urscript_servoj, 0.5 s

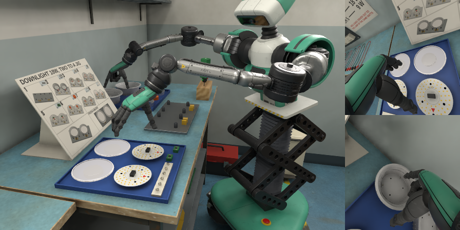R joints 126 60 -121 79 -106 55 -127, 661 -446 875, 0 -1 -100, 89 -46 1, 70, tips 11 -7 124, 22 113 121, 6 44 75, -10 40 66, -21 39 59. L joints 98 33 -76 67 65 -66 28, 727 173 900, -1 0 -100, -99 13 1, 96, tips 15 12 123, 21 -106 124, 4 -106 125, -13 -107 122, -28 -104 102. Torso joints 159. Base. Camera 906 897 1229, -36 -86 -36, -92 39 0
servoj([2.1974, 1.0516, -2.1191, 1.3716, -1.8585, 0.9568, -2.2151]) # right
rq_move(68) # right
set_thumb([0.011, -0.007, 0.124]) # right
set_index([0.022, 0.113, 0.121]) # right
set_middle([0.006, 0.044, 0.075]) # right
set_ring([-0.010, 0.040, 0.066]) # right
set_little([-0.021, 0.039, 0.059]) # right
servoj([1.7191, 0.5710, -1.3224, 1.1688, 1.1380, -1.1456, 0.4841]) # left
rq_move(0) # left
set_thumb([0.015, 0.012, 0.123]) # left
set_index([0.021, -0.106, 0.124]) # left
set_middle([0.004, -0.106, 0.125]) # left
set_ring([-0.013, -0.107, 0.122]) # left
set_little([-0.028, -0.104, 0.102]) # left
set_torso([0.159])
set_base([0.000, 0.000, 0.0000])

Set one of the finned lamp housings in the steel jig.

servoj([2.2016, 1.0436, -2.1245, 1.3931, -1.8938, 0.9851, -2.1359]) # right
rq_move(73) # right
set_thumb([0.012, -0.005, 0.124]) # right
set_index([0.022, 0.112, 0.122]) # right
set_ring([-0.010, 0.040, 0.065]) # right
set_little([-0.021, 0.039, 0.060]) # right
set_base([0.000, 0.000, 0.0002])
